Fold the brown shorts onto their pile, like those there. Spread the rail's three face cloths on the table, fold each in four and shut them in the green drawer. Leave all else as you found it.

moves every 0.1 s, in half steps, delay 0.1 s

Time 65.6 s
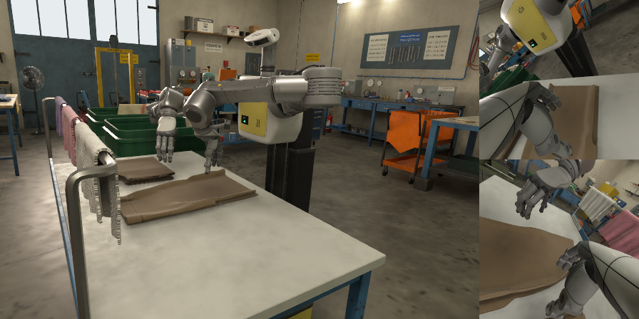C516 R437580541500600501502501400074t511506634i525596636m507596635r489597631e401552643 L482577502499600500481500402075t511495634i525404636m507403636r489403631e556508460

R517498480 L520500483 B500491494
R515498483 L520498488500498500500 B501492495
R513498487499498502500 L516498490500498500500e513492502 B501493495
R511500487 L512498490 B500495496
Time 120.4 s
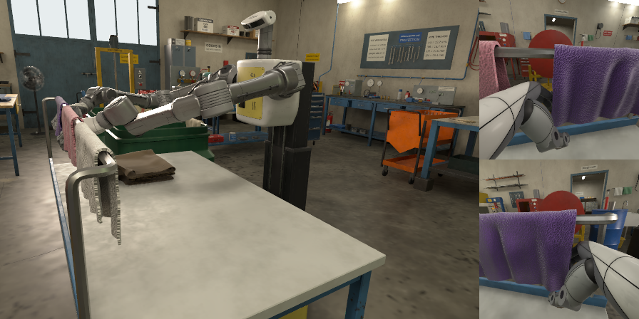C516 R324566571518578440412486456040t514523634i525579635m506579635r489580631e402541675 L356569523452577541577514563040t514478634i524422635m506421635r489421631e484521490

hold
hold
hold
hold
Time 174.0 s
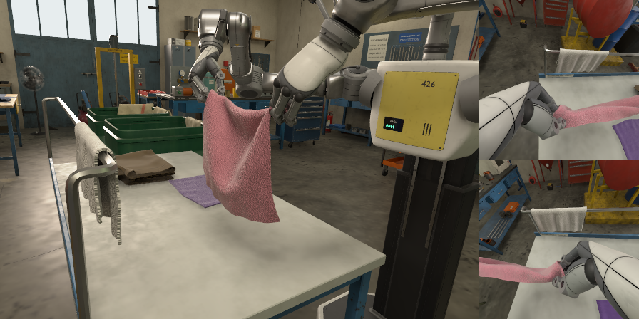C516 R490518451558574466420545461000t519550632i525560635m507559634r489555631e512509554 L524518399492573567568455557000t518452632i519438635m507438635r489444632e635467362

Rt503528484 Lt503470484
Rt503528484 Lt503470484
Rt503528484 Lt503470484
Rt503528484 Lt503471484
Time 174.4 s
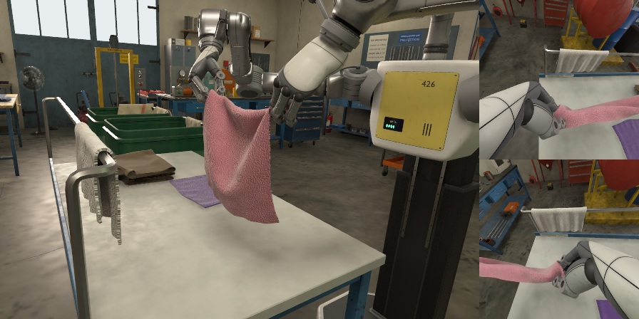C516 R490518451558574466420545461000t519550632i525560635m507559634r489555631e512509554 L524518399492573567568455557000t518452632i519438635m507438635r489444632e635467362

Rt503528484 Lt503470483
Rt503528484 Lt503470483
Rt503528484 Lt503470484
Rt503528484 Lt503470484
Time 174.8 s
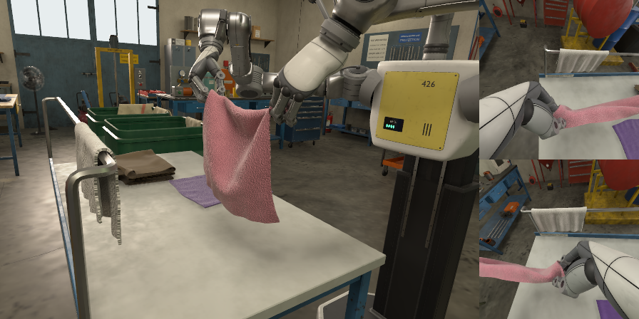C516 R490518451558574466420545461000t519550632i525560635m507559634r489555631e512509554 L524518399492573567568455557000t518452632i519438635m507438635r489444632e635467362

Rt503528484 Lt503471484
R503502499t503528484 L503502499t503471484
R504510497t503528484 L504512497t503470484
R505520496t503528484 L505520496t503470484
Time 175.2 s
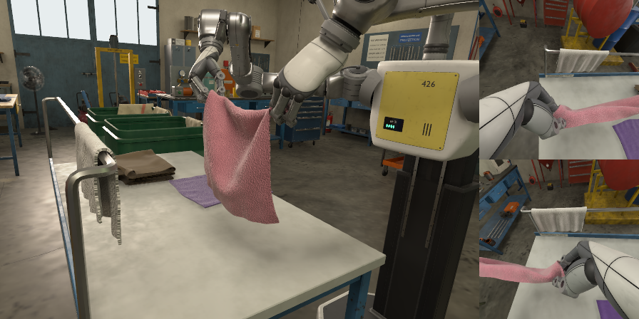C516 R490519450558574466420545461000t519550632i525560635m507559634r489555631e512509553 L524519399492574567568455557000t518452632i519438635m507438635r489444632e635467362

R505524496t503528484 L505522496t503470484
R505524496501500498500t503528484 L505524496501500498500t503471484
R505524496t503528484 L506528494t503470483
R505528496t503528484 L506530494t503470483
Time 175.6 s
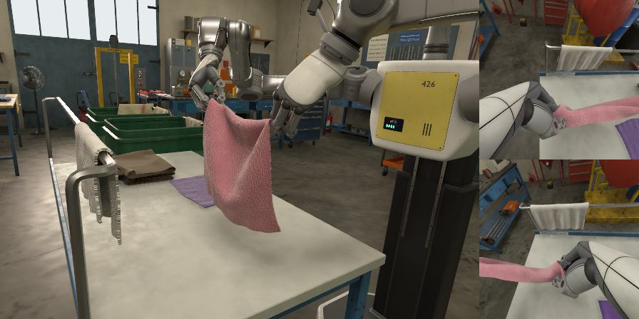C516 R491524449559573466420546461000t519550632i525560635m507559634r489555631e512512553 L524524398493573568568454557000t518452632i519438635m507438635r489444632e635470361

R506532494t503528484 L506530494t503470484
R506534494501500498500t503528484 L506532494501500498500t503471484
R506534494t503528484 L506534494t503471484
R505536496501500498500t503528484 L505536496503500499500t503471484
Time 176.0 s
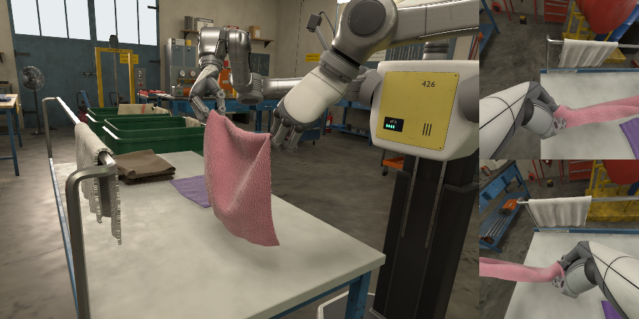C516 R491531448560573467421547461000t519550632i525560635m507559634r489555631e512516553 L525531396493573568568453557000t518452632i519438635m507438635r489444632e635474360

R505536496501500498500t503528484 L506538497t503470484e492516498
R505536496501500498500t503528484 L506538497501500498500t503470484
R504538497502500496500t503528484 L505538496502500496500t503470484
R503540499t503528484 L504540497t503471484
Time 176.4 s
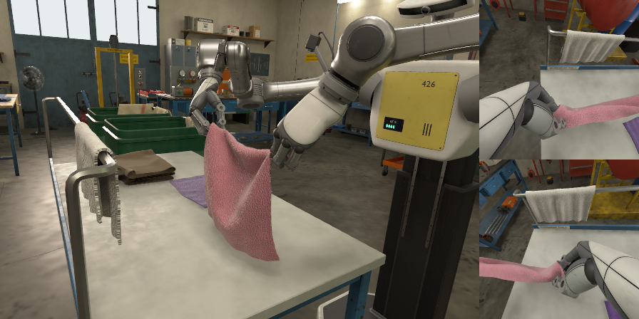C516 R492540447561572468422549461000t519550632i525560635m507559634r489555631e513520553 L526540395494572569567451556000t518452632i519438635m507438635r489444632e634477359

R503540499503500499500t503528484 L504540500502500496500t503471484
R508540502504500497500t503528484 L507540504t503470484
R514538508t503528484 L512540507502498496500t503470484
R519538510502500496500t503528484 L519540510502498496500t503470484
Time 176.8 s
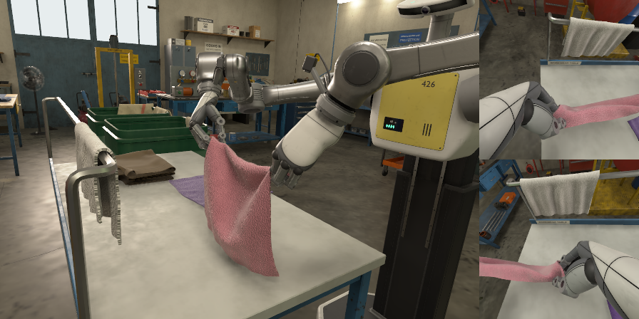C516 R493548447563572469423551462000t519550632i525560635m507559634r489555631e513525554 L527549396496571570565449556000t518452632i519438635m507438635r489444632e633481358

R524540515503500495500t503528484 L526538514502500496500t503471484
R529540518503500495500t503528484 L532540517503500495500t503471484
R534540521503500495500t503528484 L534540521505500496500t503471484e505510496
R538538523503500495500t503528484 L538538523506500494500t503471484e505512496
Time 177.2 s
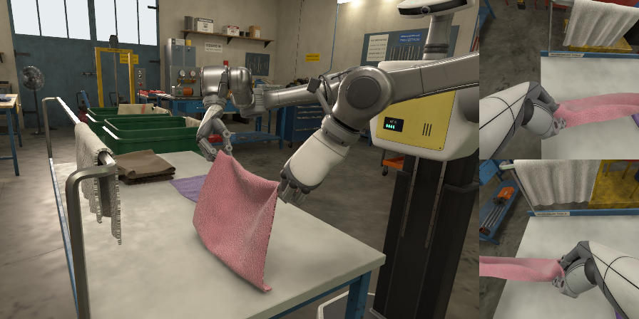C516 R498557451565570470425555463000t519550632i525560635m507559634r489555631e515530558 L532557399498570572564446555000t518452632i519438635m507438635r489444632e635484357

R540538526504500493500t503528484 L541538525504500493500t503471484e507512495
R540538526506500494500t503528484 L541538525504500493500t503471484
R540538524506500494500t503528484 L541538525503500495500t503471484
R538536523503500495500t503528484 L540538522503500495500t503471484
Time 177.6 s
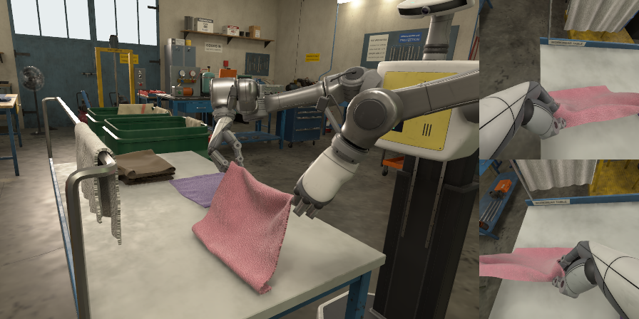C516 R506565456568568472427559465000t519550632i525560635m507559634r489555631e518534564 L540565404501568573561441553000t518452632i519438635m507438635r489444632e638486355

R538536523504500493500t503528484 L538536523506500494500t503471484
R537534524504500493500t503528484 L537536524506500494500t503471484
R537534524504498493500t503528484 L536534522504502493500t503471484
R537534524506498494500t503528484 L538534523504502493500t503471484
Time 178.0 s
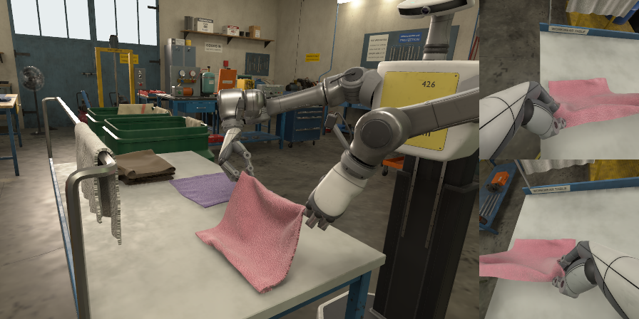C516 R514573461571565474430563467000t519550632i526560635m507559634r489555631e520538569 L548573409504566575559437551000t518452632i519438635m507438635r489444632e639490354

R537532524506500494500t503528484 L538532523506500494500t503471484
R538532523504500493500t503528484 L539530525506500494500t503471484
R538530523504500493500t503528484 L539530525504500493500t503471484
R537528524504500493500t503528484 L539530525504500493500t503471484e498512499
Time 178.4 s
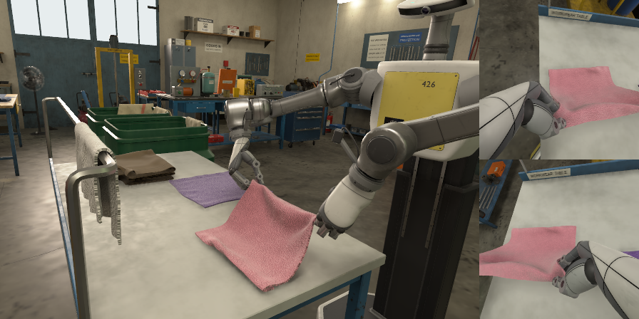C516 R522580466574563476433567469000t519550632i526560635m507559634r489555631e523541574 L556580414507563577555433549000t518452632i519438635m507438635r489444632e641493353

R536528526504500493500t503528484 L538528523506500494500t503471484
R537528524506500494500t503528484 L538526523506500494500t503471484
R537526524506498494500t503528484 L538526523503500495500t503471484
R536524522503498495500t503528484 L537526524503500495500t503471484
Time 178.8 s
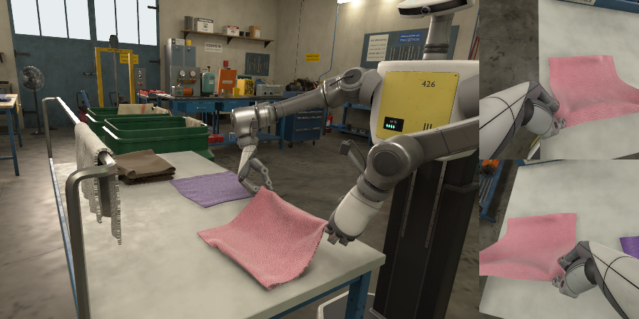C516 R529586471577560478436571471000t519550632i526560635m507559634r489555631e526543578 L563586419510560579552429547000t518452632i519438635m507438635r489444632e642496352

R536524522503500495500t503528484 L535524523503500495500t503471484
R535522523503500495500t503528484 L535524523503500495500t503471484
R533520522503500495500t503528484 L533522522504500497500t503471484
R532520522t503528484 L533520522504500497500t503471484
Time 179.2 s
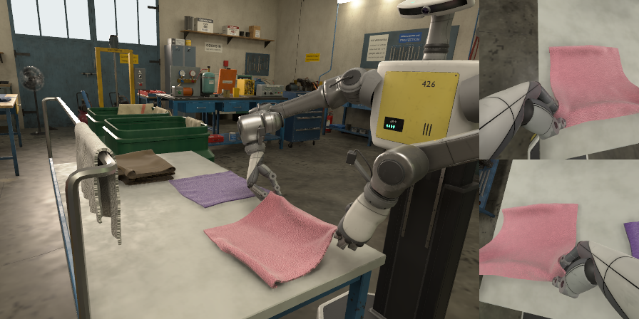C516 R535590475579558479438574472000t519550632i526560635m507559634r489555631e528545581 L569590423512558580550427546000t518452632i519438635m507438635r489444632e643499352

R533518520504500497500t503528484 L533518520502500496500t503471484e500512500
R531518519504500497500t503528484 L533518520503500495500t503471484
R531518519502500496500t503528484 L531518519t503471484
R529516518502500496500t503528484 L529518518502500496500t503471484
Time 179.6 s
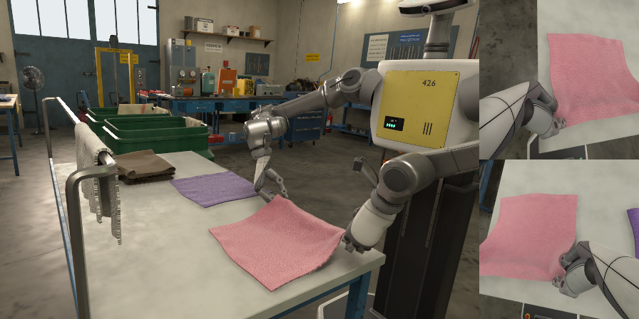C516 R542595479580556480440576474000t519550632i526560635m507559634r489555631e531547586 L576595428513556582548424544000t518452632i519438635m507438635r489444632e645503351

R527514517502500496500t503528484 L527514517502500496500t503471484
R525512516t503528484 L525512516t503471484
R524512515502500496500t503528484 L525512516503500499500t503471484
R522510514t503528484 L524510515504500497500t503471484
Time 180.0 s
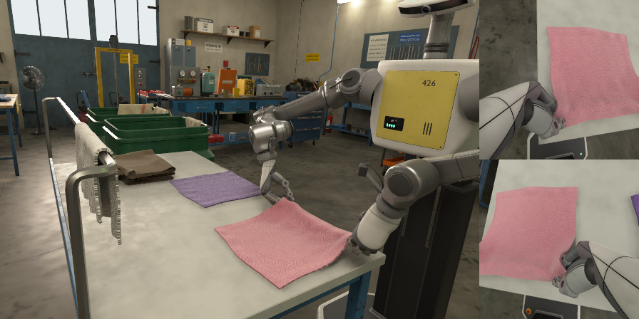C516 R547598482581555480441577474000t519550632i526560635m507559634r489555631e533547588 L581598431514555582547423544000t518452632i519438635m507438635r489444632e647506351

R522510514t503528484 L522510514t503471484
R520508513501498498500t503528484 L520510513t503471484
R517508511t503528484 L518508512501500498500t503471484
R513506509503500499500t503528484 L514504508t503471484
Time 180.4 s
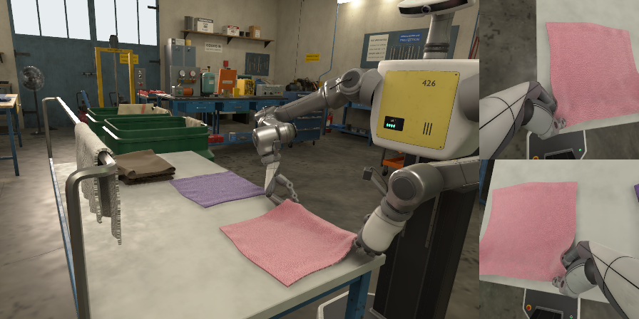C516 R551600485582554482443578475000t519550632i526560635m507559634r489555631e535548591 L586600434515554583545422543000t518452632i519438635m507438635r489444632e649510350

Rt503528484 L507502504t503471484
Rt503528484 Lt503471484
Rt503528484 Lt503471484
Rt503528484 Lt503471484
Rt503525487i496481492m499492497r500501500 Lt503474486i503521491
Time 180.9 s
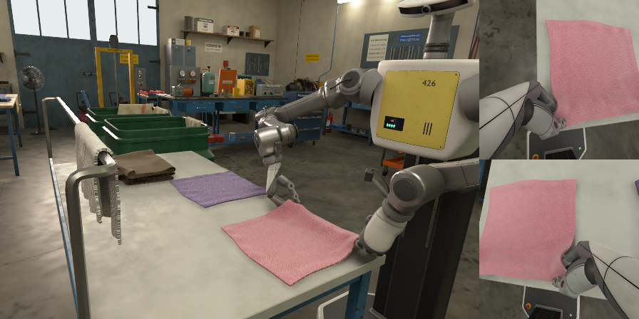C516 R552601486582554482443578476000t519550632i526560635m507559634r489555631e536549591 L586601434515553583545421542000t518452632i519438635m507438635r489444632e649511350

R504496500t500511495i497489496m500496499r500504500 L504496502t501487495i503514495m500505498r500497500
R506494501t498494501i499499499m500502500r500508500 L505494503t498505501i503502499m500499500r500493500
R505494503t497485503i499505500m500507501r500511500 L504494505t498512502i499493500m500498499r500491500
R504494502t498488502i499501499m500505501r500505500 L503494504t498510502i501497500m499501499r500495500
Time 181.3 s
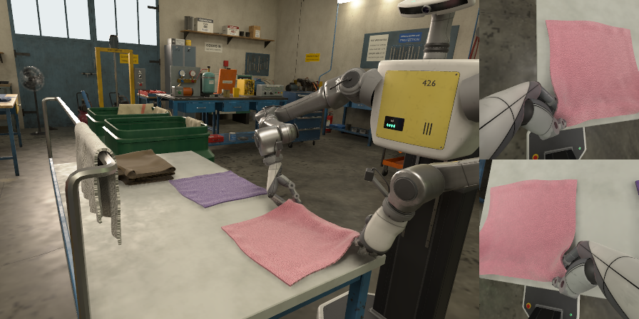C516 R553600486582554482443578476000t518548632i526562636m506559634r489560631e536548592 L587600434515553583545421542002t518455633i524439635m507436636r488439631e649510350

R504494502t497485502i499504499m500508501r500505500 L503494504t498512501i501494500m500497499r500495500
R504494502t499495500i500501499m501505501r500501500 L505494503t499504500i500498500m500498500r500498500
R505494503t499496500i500505499m501509501r500505500 L505496503t499504500i500495500m500495500r500495500
R506494501t499496500i500507500m501511501r500507500 L505496503t499505500i500493501m500493501r500493500
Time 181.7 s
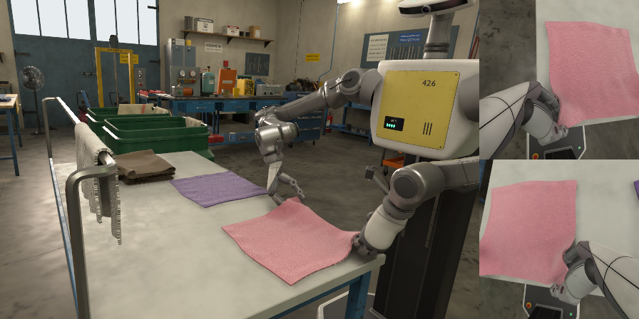C516 R553599486582554482443578476017t516533634i525567635m507566635r489566631e536548592 L587599435515553583545421542017t516466634i525434635m507434635r488434631e649510350

R506494501t499494500i499509500m500512501r500508500 L505494503t499506500i500493500m500493500r500493500
Ri499507500m500509500 Lr500495500
Lm500498500
R499498506 L504498497
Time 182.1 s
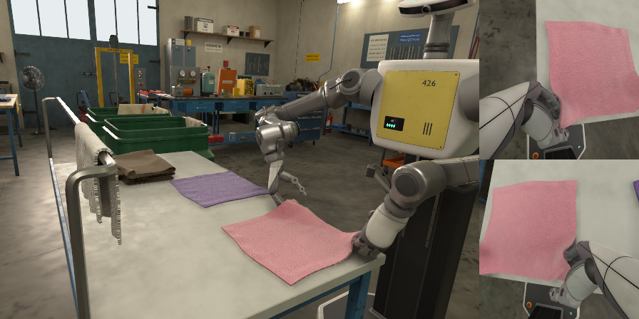C516 R554598486582554482443578476034t515528634i524577635m507579636r489574631e536547592 L587598435515553583545421542029t515472634i525426635m507427635r488426631e650510350

R495496513i500498500m500496500 L509496491
R491496518i501497500m500494500 L514496483
R488494523i501497500 L516496479e514478496
R485494524e498476517 L519494478e515478497
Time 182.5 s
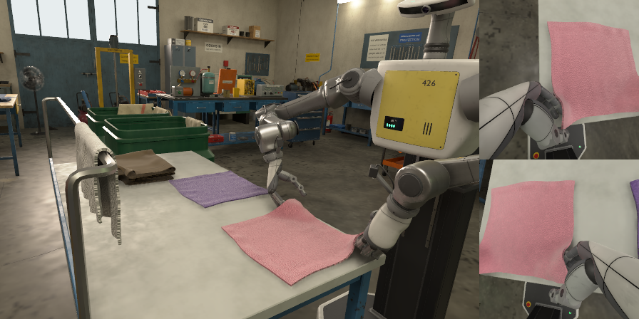C516 R552598489582554482443578476032t515527634i525575635m507575635r489574631e536545595 L589598433515553583545421542030t515472634i525426635m507426635r488426631e653507349

R484494525 L518494475
R485494524 L518494475
R487494525 L518494475
R488494523 L518494480
